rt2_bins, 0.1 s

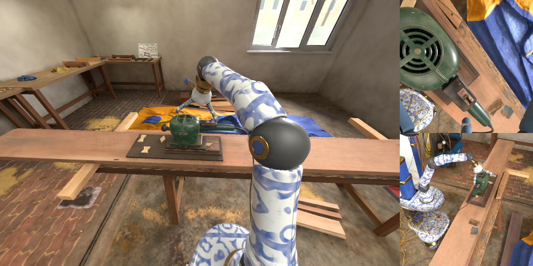R 628 175 332, 49 15 -86, 38 -92 5, 142, tips 0 -109 127, 96 55 129, -96 55 129. Base. Head 1 39. Camera 25 153 660, 77 2 -63, 2 -100 0

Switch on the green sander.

0 135 128 126 128 128 128 0 128 128 128 128 128 128 128 128 128 128 128 128 128 128
